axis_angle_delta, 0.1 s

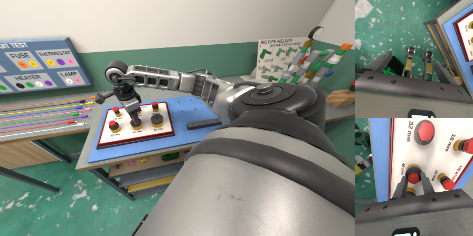R 454 -242 839, 0 0 -100, 96 -26 0, 35. L 360 136 1057, 0 0 -100, 0 -100 0, 110. Base. Head -53 46. Camera 88 -65 1216, 42 -56 -72, -80 -60 0

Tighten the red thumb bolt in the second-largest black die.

right position: 0.0 0.0 0.0; rotation: 0.00 0.00 1.00 11.3
left position: 0.0 0.0 0.0
base: 0.0 0.0 0.0
head: 0.1 0.0
